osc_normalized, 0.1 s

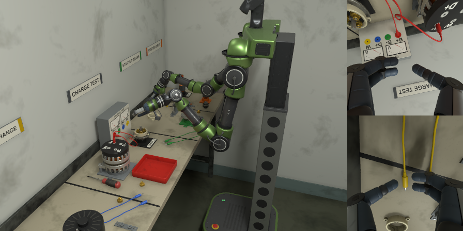R 720 -332 21, 0 0 -100, -93 -37 0, 25, tips 0 -22 130, 12 21 131, -12 21 131. L 580 330 258, 83 8 -55, 10 95 29, 26, tips 0 22 130, 12 -21 131, -12 -21 130. Base. Camera -120 1607 964, 32 -84 -44, -94 -35 -2

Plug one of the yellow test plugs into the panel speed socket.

[-0.001, 0.000, -0.026, 0.000, 0.000, 0.000, 0.60, 0.000, 0.000, 0.000, 0.000, 0.000, 0.000, 0.000, 0.000, 0.000, 0.000, 0.000, 0.000, 0.000, 0.000, 0.000, 0.59, 0.000, 0.000, 0.000, 0.000, 0.000, 0.000, 0.000, 0.000, 0.000, 0.000, 0.000, 0.000]
